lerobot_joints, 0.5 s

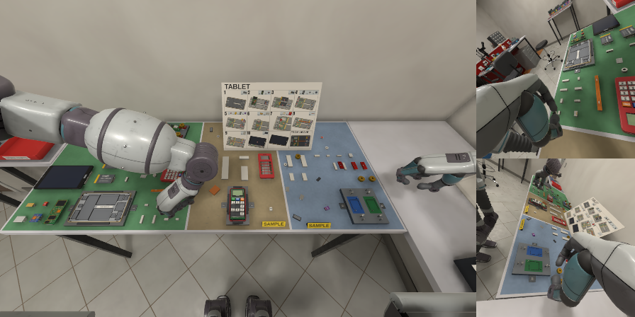R joints 111 101 -117 104 121 -60 -76, 415 -578 136, 1 0 -100, 43 91 0, 12, tips 24 35 133, 26 80 135, 9 54 93. L joints 97 40 -120 128 88 -98 -146, 362 204 58, 0 1 -100, 54 -84 0, 1, tips 24 -41 134, 27 -69 136, 8 -55 81. Torso joints 554. Base. Head 0 53. Camera 123 0 666, 60 0 -80, 0 -100 0
{"right_j1.pos": 110.7, "right_j2.pos": 101.4, "right_j3.pos": -116.7, "right_j4.pos": 104.2, "right_j5.pos": 121.2, "right_j6.pos": -60.0, "right_j7.pos": -75.9, "right_grip.pos": 10, "right_thumb_x.pos": 23.9, "right_thumb_y.pos": 35.5, "right_thumb_z.pos": 133.3, "right_index_x.pos": 26.2, "right_index_y.pos": 80.4, "right_index_z.pos": 135.5, "right_middle_x.pos": 8.9, "right_middle_y.pos": 54.4, "right_middle_z.pos": 93.0, "left_j1.pos": 96.5, "left_j2.pos": 40.1, "left_j3.pos": -119.8, "left_j4.pos": 128.4, "left_j5.pos": 87.5, "left_j6.pos": -98.2, "left_j7.pos": -146.0, "left_grip.pos": 1, "left_thumb_x.pos": 23.9, "left_thumb_y.pos": -40.8, "left_thumb_z.pos": 133.6, "left_index_x.pos": 27.5, "left_index_y.pos": -69.1, "left_index_z.pos": 136.0, "left_middle_x.pos": 8.4, "left_middle_y.pos": -55.2, "left_middle_z.pos": 80.7, "t1.pos": 553.9, "forward.pos": 0.0, "left.pos": 0.0, "turn_left.pos": 0.0, "pan.pos": 0.0, "tilt.pos": 52.8}

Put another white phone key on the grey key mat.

{"right_j1.pos": 110.7, "right_j2.pos": 101.5, "right_j3.pos": -116.7, "right_j4.pos": 104.2, "right_j5.pos": 121.3, "right_j6.pos": -59.9, "right_j7.pos": -76.0, "right_grip.pos": 10, "right_thumb_x.pos": 23.9, "right_thumb_y.pos": 36.0, "right_thumb_z.pos": 133.3, "right_index_x.pos": 26.4, "right_index_y.pos": 79.7, "right_index_z.pos": 135.4, "right_middle_x.pos": 8.9, "right_middle_y.pos": 54.4, "right_middle_z.pos": 93.1, "left_j1.pos": 96.1, "left_j2.pos": 19.2, "left_j3.pos": -117.8, "left_j4.pos": 122.5, "left_j5.pos": 88.1, "left_j6.pos": -100.2, "left_j7.pos": -151.2, "left_grip.pos": 0, "left_thumb_x.pos": 25.0, "left_thumb_y.pos": -44.8, "left_thumb_z.pos": 132.2, "left_index_x.pos": 28.2, "left_index_y.pos": -64.7, "left_index_z.pos": 133.8, "left_middle_x.pos": 8.4, "left_middle_y.pos": -55.2, "left_middle_z.pos": 80.6, "t1.pos": 553.8, "forward.pos": -0.1, "left.pos": 0.0, "turn_left.pos": 0.0, "pan.pos": 0.0, "tilt.pos": 52.8}
